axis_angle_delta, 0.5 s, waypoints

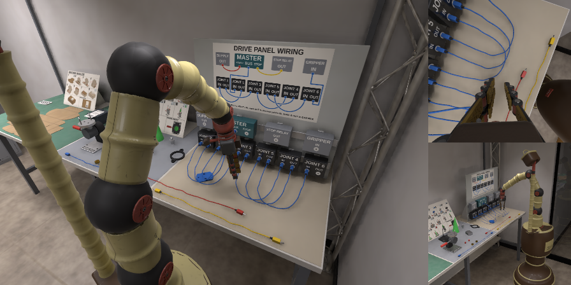R 511 101 139, 13 -15 -98, -79 -61 -1, 24. Base. Camera -60 -323 736, 62 58 -54, 67 -74 -3

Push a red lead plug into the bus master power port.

position: -6.5 -6.1 -7.9; rotation: 0.00 0.02 -1.00 28.2
